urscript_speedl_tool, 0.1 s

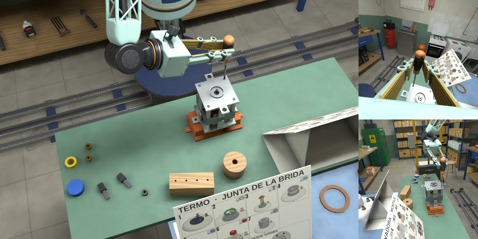R 110 925 843, 84 37 40, 44 -4 -90, 33. Base. Camera 1286, -2 85 53, 100 3 0

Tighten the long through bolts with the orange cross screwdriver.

speedl(in_tool([-0.006, -0.008, 0.009, -0.25, -0.01, 0.16]), a=5)
rq_move(254)
set_base([0.000, 0.000, 0.00])
